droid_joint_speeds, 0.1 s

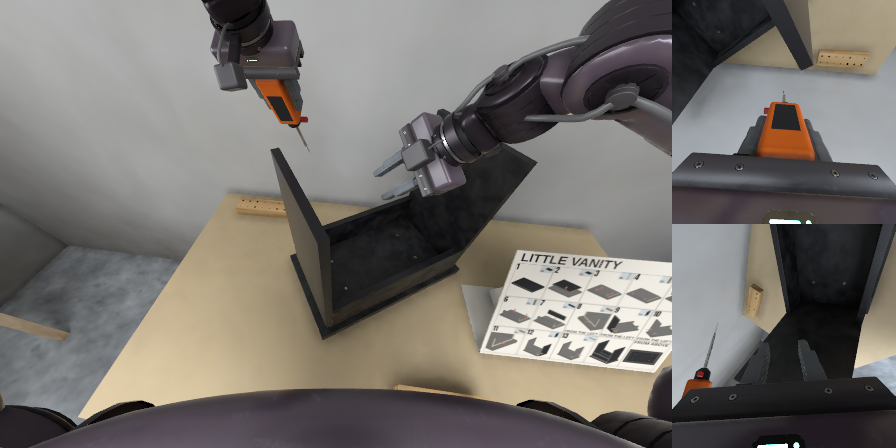R joints 104 59 -71 123 -73 18 49, 454 -91 1163, 30 53 -79, -82 -28 -50, 36. L joints 144 28 -111 92 -73 24 147, 564 94 1262, 49 -13 -86, 19 98 -5, 42. Torso joints 725. Base. Head 0 50. Camera 133 0 1431, 64 0 -77, 0 -100 0

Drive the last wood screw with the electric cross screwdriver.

[0.00, 0.00, 0.00, 0.00, 0.00, 0.00, 0.00, 0.67, 0.00, 0.00, 0.00, 0.00, 0.00, 0.00, 0.00, 0.71, 0.000, -0.039, 0.041, 0.38, 0.00, 0.00]
